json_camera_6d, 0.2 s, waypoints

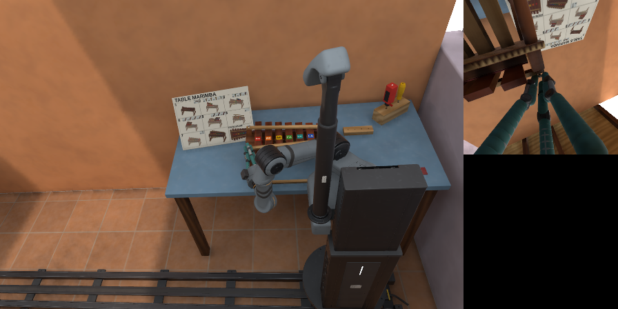R 75 -34 1526, -21 -77 61, -78 50 36, 11. Base. Camera 1329, -15 -67 -73
{"arm": {"position": [0.075, -0.034, 1.526], "rotation": [0.584, 0.398, 0.708, -0.784, 0.504, 0.363], "gripper": 0.011}, "base": [0.000, 0.000, 0.000]}

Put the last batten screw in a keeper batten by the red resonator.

{"arm": {"position": [0.075, -0.034, 1.526], "rotation": [0.584, 0.398, 0.707, -0.784, 0.504, 0.363], "gripper": 0.021}, "base": [0.000, 0.000, 0.000]}
